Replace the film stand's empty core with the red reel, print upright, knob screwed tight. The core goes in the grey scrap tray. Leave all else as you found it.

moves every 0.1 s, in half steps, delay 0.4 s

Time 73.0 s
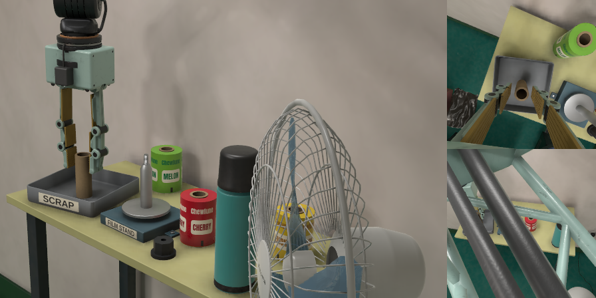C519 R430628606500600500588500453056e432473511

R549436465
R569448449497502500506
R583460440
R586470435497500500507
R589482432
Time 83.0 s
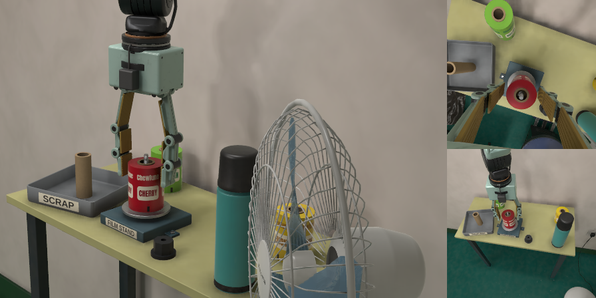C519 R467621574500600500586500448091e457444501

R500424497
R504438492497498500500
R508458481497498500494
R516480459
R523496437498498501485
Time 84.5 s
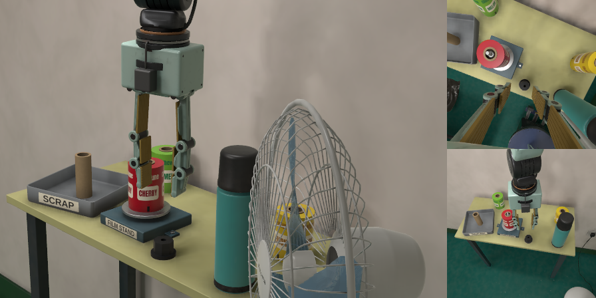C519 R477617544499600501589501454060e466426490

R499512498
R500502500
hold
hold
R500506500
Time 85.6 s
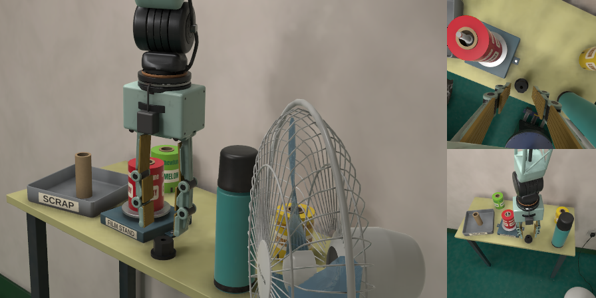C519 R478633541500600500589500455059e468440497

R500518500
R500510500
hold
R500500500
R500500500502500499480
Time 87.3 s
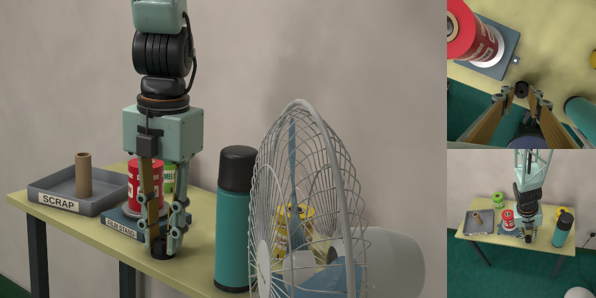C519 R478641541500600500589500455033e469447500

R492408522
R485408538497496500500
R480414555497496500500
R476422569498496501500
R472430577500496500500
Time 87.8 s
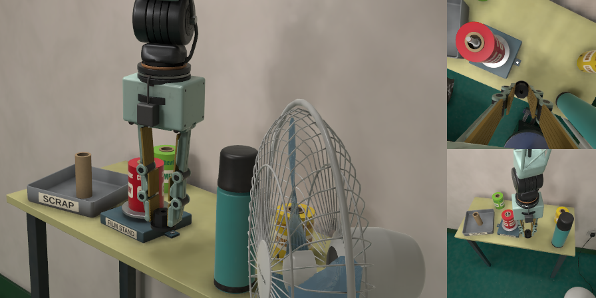C519 R478623543500600501590500457033e467432493

R470446581501496502500
R470460581503496500500
R477482570503496500500
R479504556
R488518533
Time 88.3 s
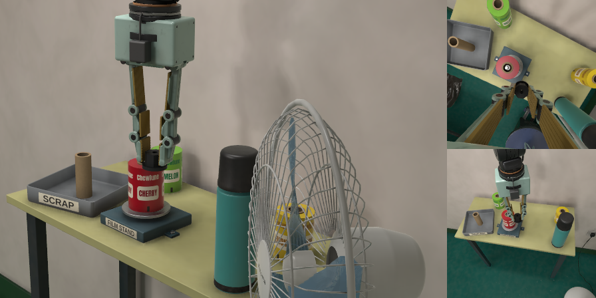C519 R472604559500600499592499460033e460424491

R496520514
hold
R500506500
hold
hold
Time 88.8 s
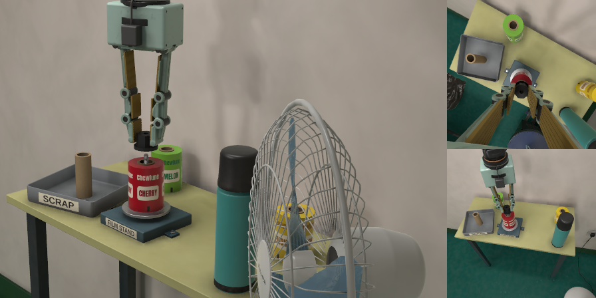C519 R467602574500600499592499462033e455431495

hold
R500502500
R501506502
R501510502
R500510500
R500508500
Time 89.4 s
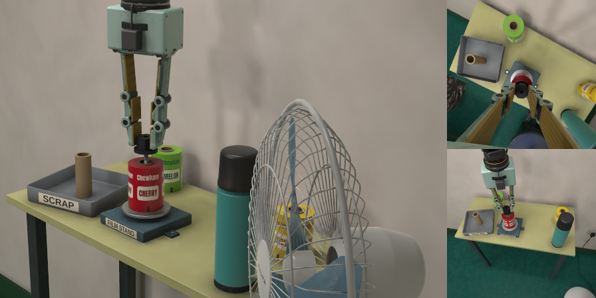C519 R467603574500600500592500462033e456431495

R500508500
R500510500
R500508500
R500504500
R500500500
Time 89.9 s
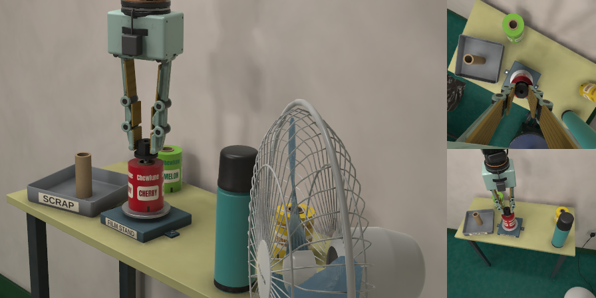C519 R467606574500600500592500462033e456433496

hold
hold
hold
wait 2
R500500500500514500500
R500500500500534500500
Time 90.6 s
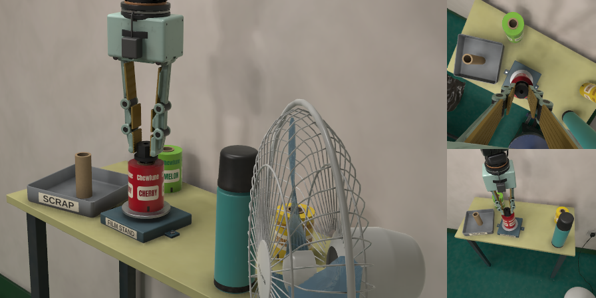C519 R467607574500600500592500462033e456434496

R500500500500556500500
R500502500500572500500
R500502500500580500500
R500502500500582500500
R500504500500580500500
R500504500500582500500
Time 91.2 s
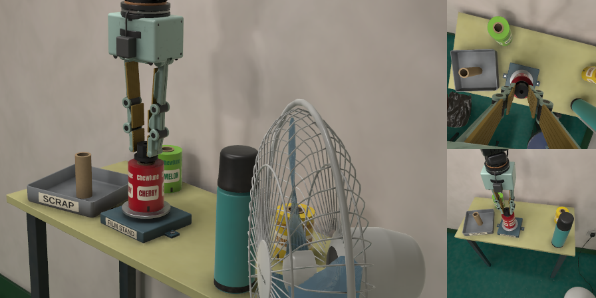C519 R467607574500600500576500435033e456434496

R500504500500582500500
R500504500500582500500
R500504500500580500500
R500504500500580500500
R500504500500582500500
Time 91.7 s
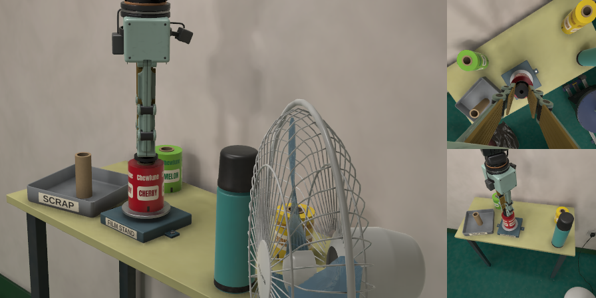C519 R467607574500600500509500400033e456434497

R500504500500582500500
R502504499500580500500
R502504499500580500500
R500504500500582500500
R499504498500582500500
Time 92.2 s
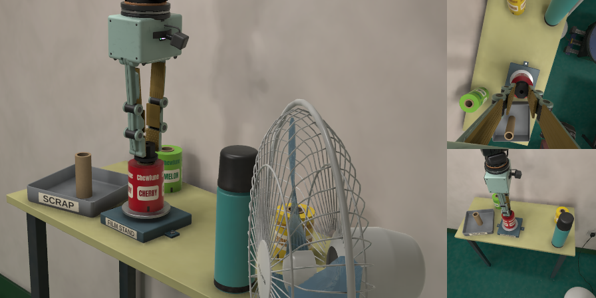C519 R467607574500600500436500423033e456434497

R499504498500582500500
R499504498500580500500
R499504498500580500500
R499504498500582500500
R499504498500582500500
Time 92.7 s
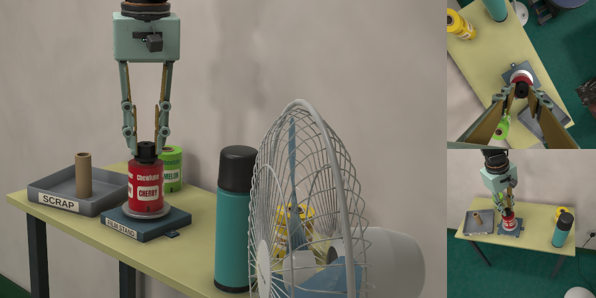C519 R467607574500600500401500489033e456434497

R499504498500582500500
R499504498500580500500
R499504498500580500500
R499504498500582500500
R499504498500582500500
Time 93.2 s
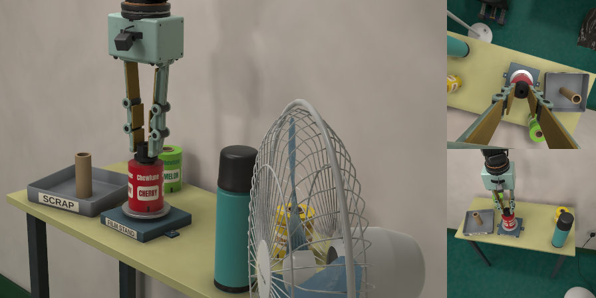C519 R467607574500600500421500562033e456434497

R497504500500582500500
R497504500500582500500
R497504500500582500500
R497504500500580500500
R498502501500580500500
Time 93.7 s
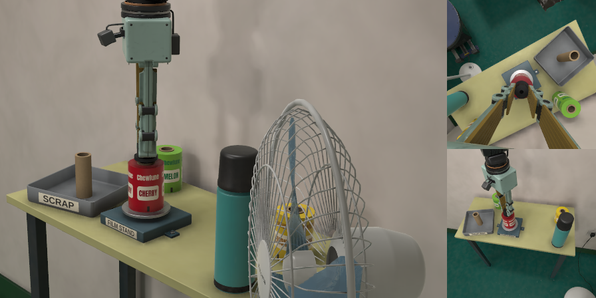C519 R467607574500600500487500599033e456434497

R498502501500582500500
R498502501500582500500
R498500501500580500500
R498500501500580500500
R498500501500582500500
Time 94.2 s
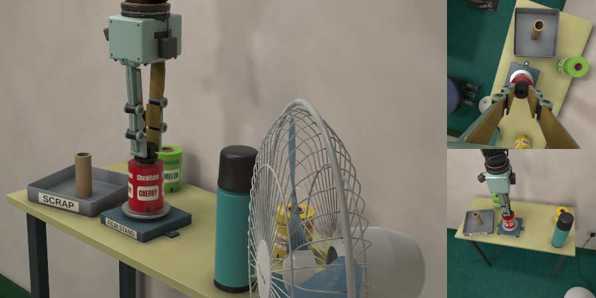C519 R467607574500600500560500580033e456434497

R498500501500560500500
R498500501500526500500
hold
hold
R498500501500500500513
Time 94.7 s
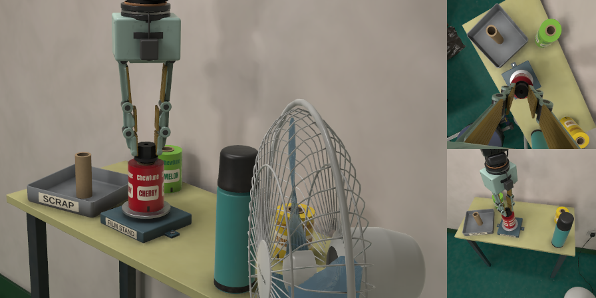C519 R467607574500600500599500517033e456434497

hold
hold
R500500500
R500500500500496500500
R500500500500482500500
R500502500500464500500
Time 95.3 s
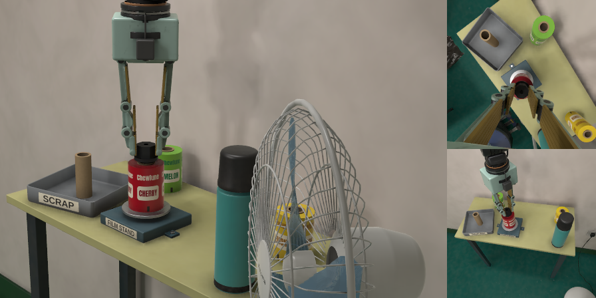C519 R467607574500600500599500510041e456434497

R500502500500442500500
R500500500500426500500
R500500500500422500500
R500500500500420500500
R500500500500420500500
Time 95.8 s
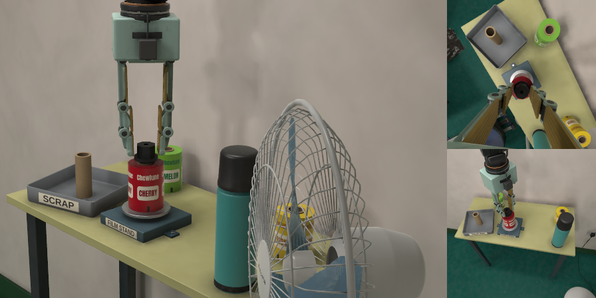C519 R467607574500600500597500524046e456434497

R500500500500420500500
R500500500500420500500
R500500500498420501500
R502500499498420501500
R500500500500420500500
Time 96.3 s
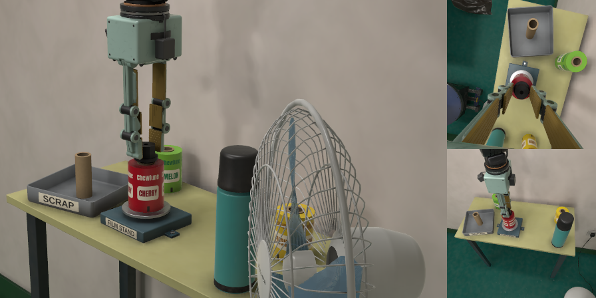C519 R467607574500600500556500583047e456434497

R500500500500420500500
R500500500500420500500
R501500502500420500500
R500500500500420500500
R500500500500420500500
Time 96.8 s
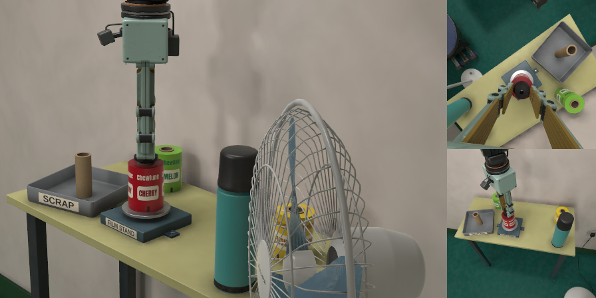C519 R467607574500600500483500598046e456434497

R500500500500422500500
R500500500500422500500
R500500500500420500500
R500500500500420500500
R500500500500420500500
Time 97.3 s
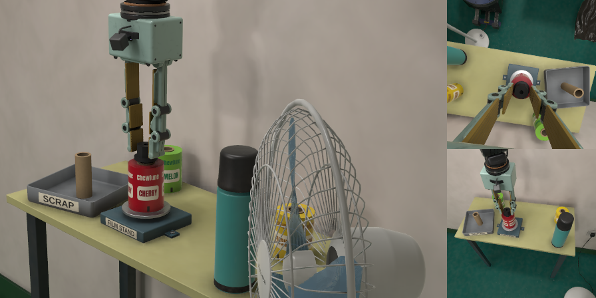C519 R467607574500600500419500559046e456434497

R500500500500420500500
R500500500500420500500
R500500500500422500500
R500500500500422500500
R500500500500420500500
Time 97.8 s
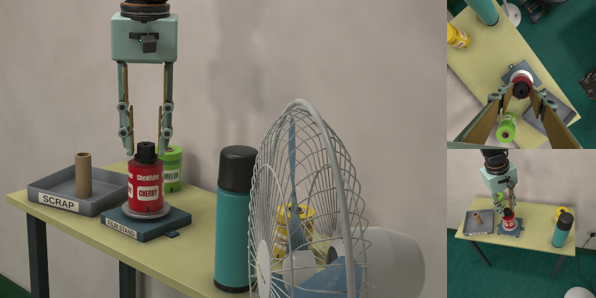C519 R467607574500600500402500480046e456434497

R500500500500420500500
R500500500500420500500
R500500500500420500500
R500500500500420500500
R500500500500420500500
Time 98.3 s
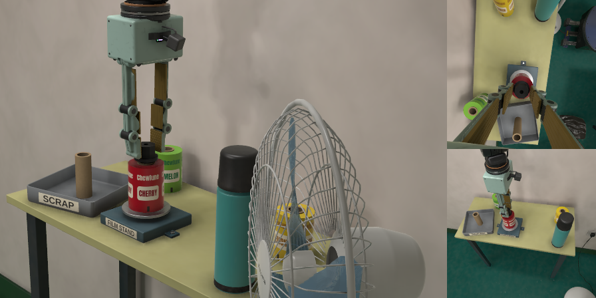C519 R467607574500600500437500423046e456434497

R500500500500420500500
R500500500500420500500
R500500500500420500500
R500500500500420500500
R500500500500426500500
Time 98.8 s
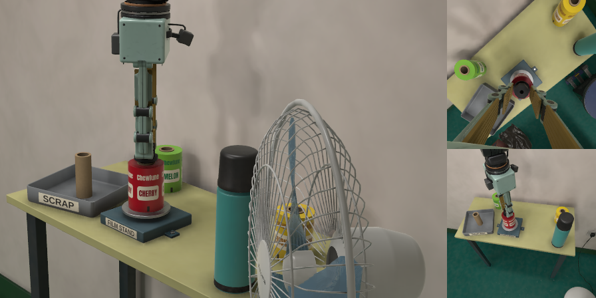C519 R467607574500600500508500400046e456434497

R500500500500454500500
hold
hold
R500500500500502500483
hold
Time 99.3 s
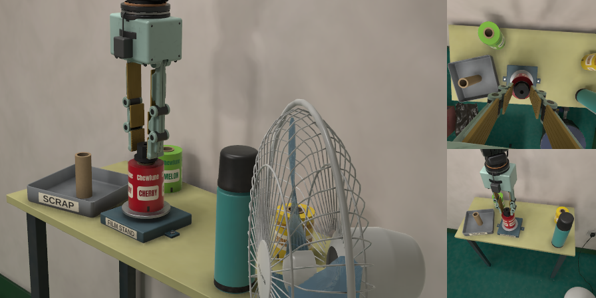C519 R467607574500600500576500435046e456434497

R500500500500500500500
hold
R500500500
hold
R500500500500502500500
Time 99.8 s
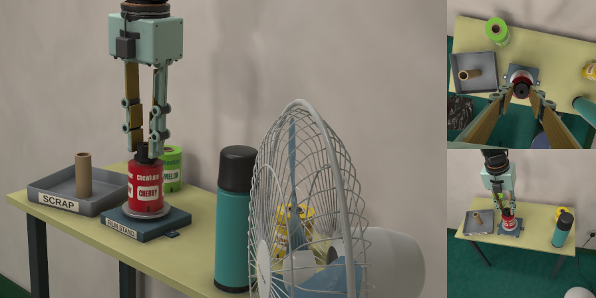C519 R467607574500600500578500437037e456434497

R500500500500516500500
R500500500500534500500
R500500500500556500500
R500500500500572500500
R500500500500578500500
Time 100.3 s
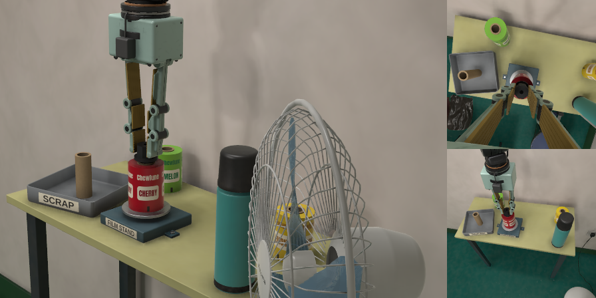C519 R467607574500600500577500436033e456434497

R500500500500580500500
R500500500500580500500
R500500500500580500500
R500500500500580500500
R500500500500580500500
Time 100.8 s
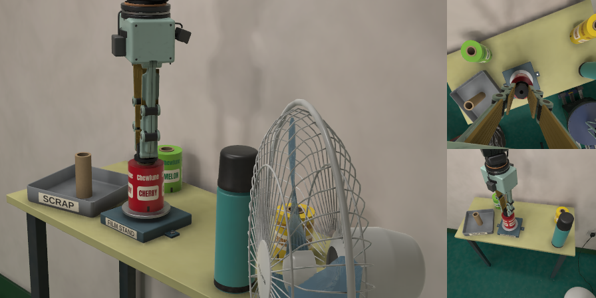C519 R467607574500600500527500404033e456434497

R500500500500580500500
R500500500500580500500
R500500500500580500500
R500500500500580500500
R500500500500580500500
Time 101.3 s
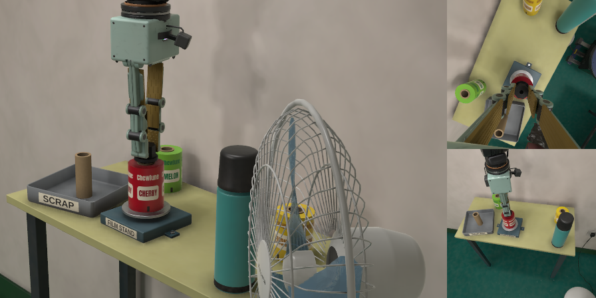C519 R467607574500600500453500412033e456434497

R500500500500580500500
R500500500500580500500
R500500500500580500500
R500500500500580500500
R500500500500580500500
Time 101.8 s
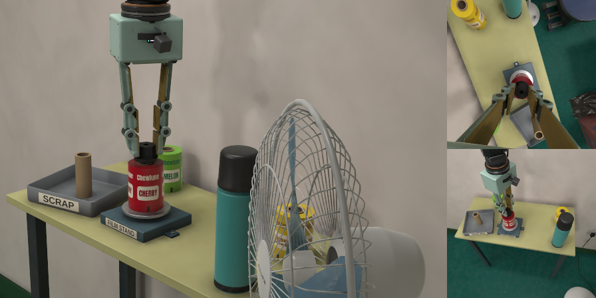C519 R467607574500600500405500469033e456434497

R500500500500580500500
R500500500500580500500
R500500500500580500500
R500500500500580500500
R500500500500580500500
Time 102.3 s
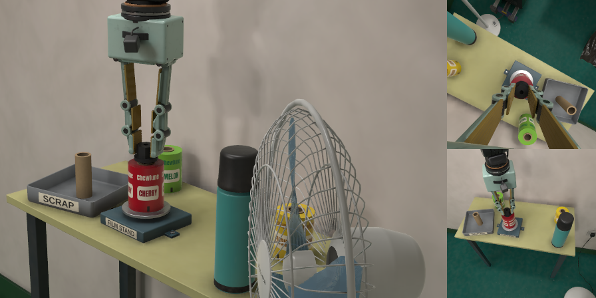C519 R467607574500600500410500543033e456434497

R500500500500580500500
R500500500500580500500
R500500500500580500500
R500500500500580500500
R500500500500580500500
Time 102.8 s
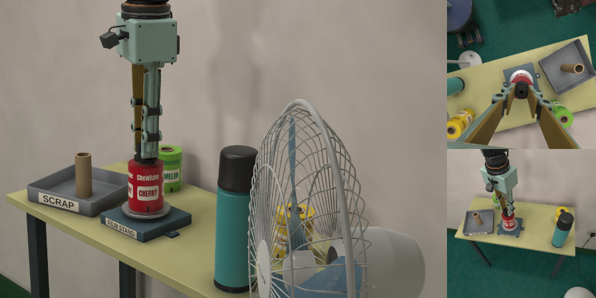C519 R467607574500600500472500596033e456434497

R500500500500580500500
R500500500500580500500
R500500500500580500500
R500500500500580500500
R500500500500580500500
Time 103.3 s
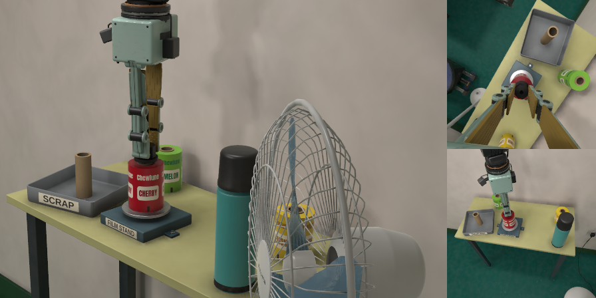C519 R467608574500600500539500592033e456434497

R500500500500580500500
R500500500500576500500
R500500500500550500500
hold
hold
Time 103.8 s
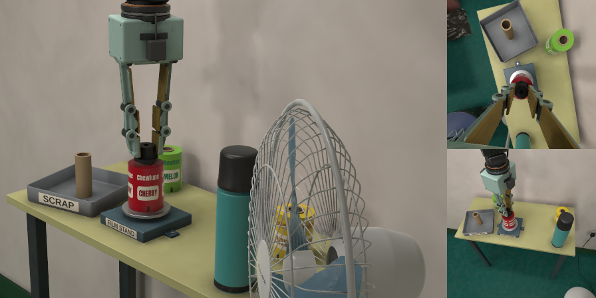C519 R467608574500600500592500539033e456434497

hold
R500500500500500500513
hold
hold
hold
hold
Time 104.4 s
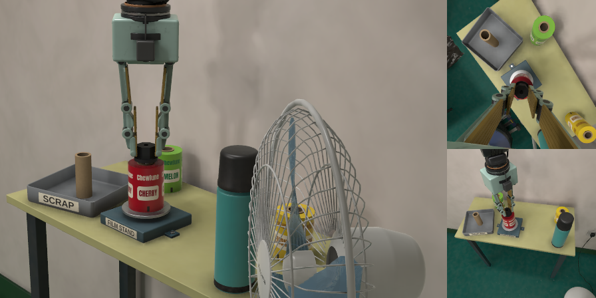C519 R467608574500600500599500511033e456434497

hold
R500500500500492500500
R500500500500476500500
R500500500500458500500
R500500500500438500500
R500500500500424500500
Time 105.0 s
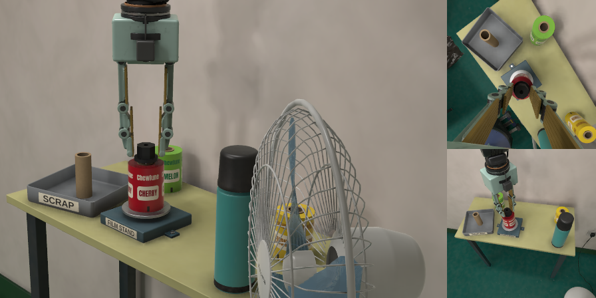C519 R467608574500600500599500511046e456434497

R500500500500420500500
R500500500500420500500
R500500500500420500500
R500500500500420500500
R500500500500420500500
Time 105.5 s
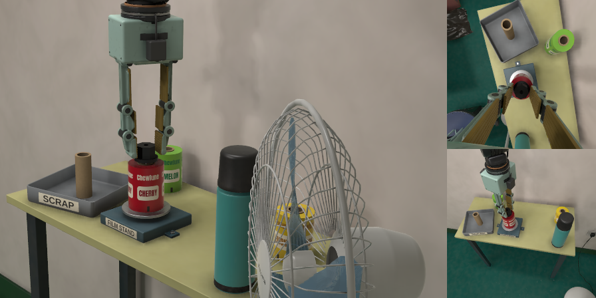C519 R467608574500600500584500554046e456434497

R500500500500420500500
R500500500500420500500
R500500500500420500500
R500500500500420500500
R500500500500422500500
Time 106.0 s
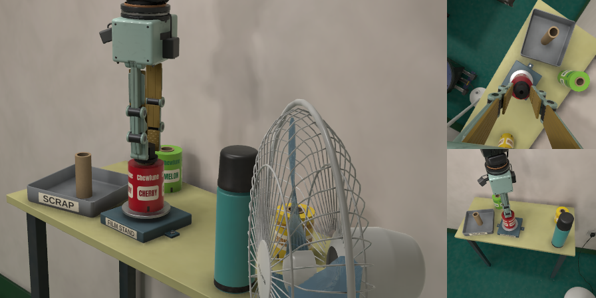C519 R467608574500600500524500597046e456434497

R500500500500422500500
R500500500500420500500
R500500500500420500500
R500500500500420500500
R500500500500420500500
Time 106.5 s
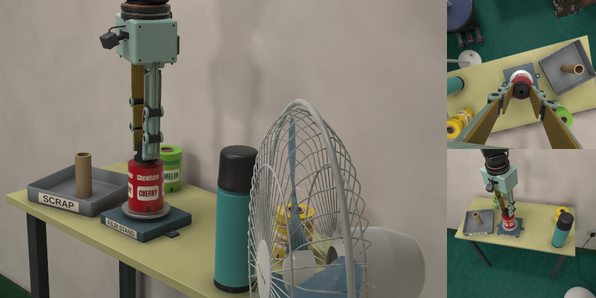C519 R467608574500600500450500587046e456434497

R500500500500420500500
R500500500500420500500
R500500500500420500500
R500500500500420500500
R500500500500422500500
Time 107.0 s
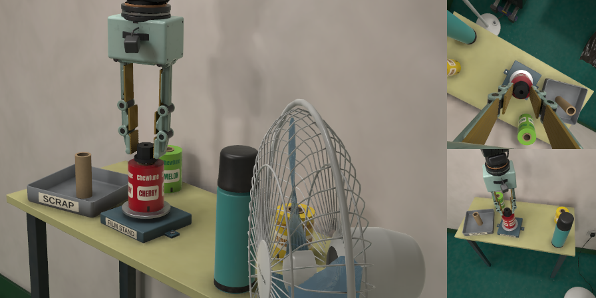C519 R467608574500600500402500521046e456434497

R500500500500422500500
R500500500502420499500
R500500500502420499500
R500500500500420500500
R500500500500420500500
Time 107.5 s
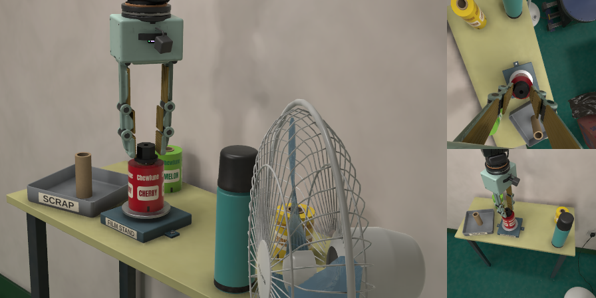C519 R467608574500600500411500454047e456434497

R500500500500420500500
R500500500500420500500
R500500500500420500500
R500500500500420500500
R500500500500420500500
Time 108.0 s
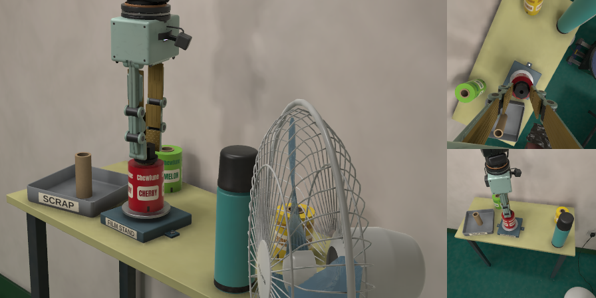C519 R467608574500600500468500405046e456434497

R500502500500422500500
R500500500500422500500
R500498500500434500500
R500500500500464500500
hold
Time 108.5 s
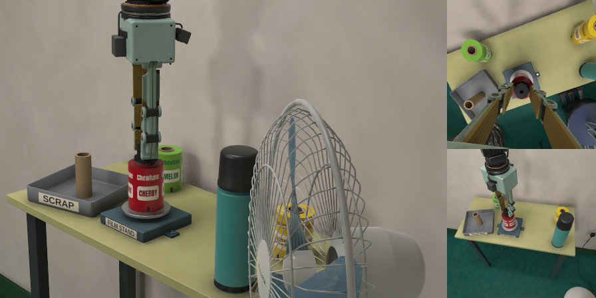C519 R467608574500600500542500409046e456434497

R500500500500500500500
R500500500500500500483
hold
hold
hold
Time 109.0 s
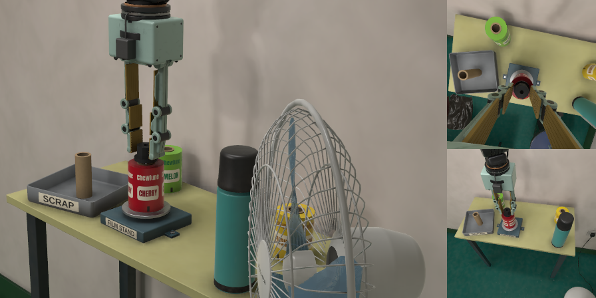C519 R467608574500600500578500438046e456434497

hold
hold
R500500500500508500500
R500500500500522500500
R500500500500540500500
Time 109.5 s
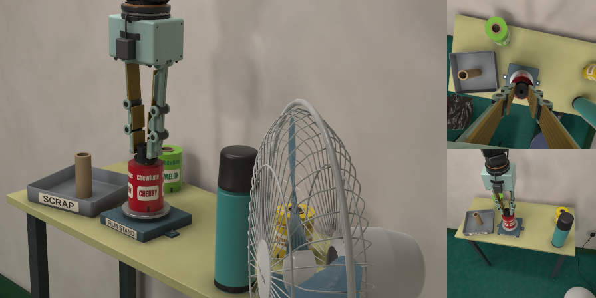C519 R467608574500600500578500438033e456434497

R500500500500560500500
R500500500500574500500
R500500500500580500500
R500500500500580500500
R500500500500580500500
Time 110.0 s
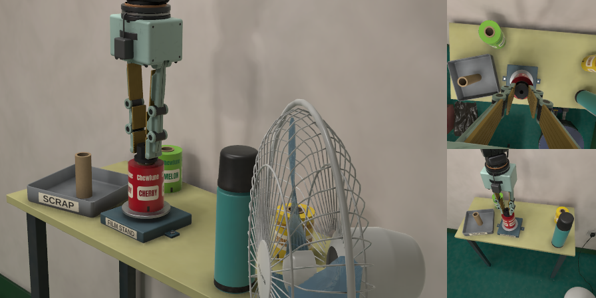C519 R467608574500600500562500422033e456434497

R500500500500580500500
R500500500500580500500
R500500500500580500500
R500500500500580500500
R500500500500580500500
